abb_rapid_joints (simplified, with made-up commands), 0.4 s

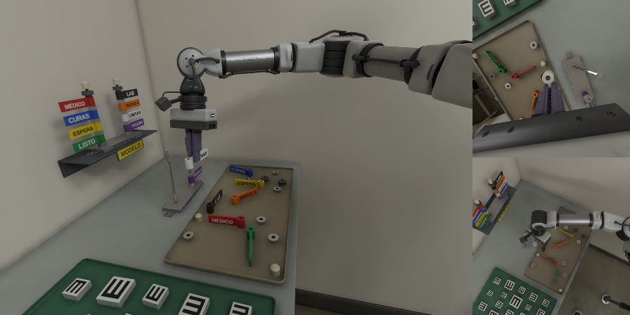R joints 26 97 -91 88 -74 84 -54, 758 214 163, -8 15 -98, 90 43 -1, 4. Torso joints 657. Camera 256 467 381, 73 -57 -38, -63 -78 -5
MoveAbsJ [25.6,97.3,-91.1,87.8,-74.2,83.7,-53.6], v10, fine, tool0;
g_MoveTo 3.8;
Set_torso [657.5];

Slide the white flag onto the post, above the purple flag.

MoveAbsJ [18.0,99.6,-89.3,59.8,-72.5,94.0,-79.6], v300, fine, tool0;
g_MoveTo 0.2;
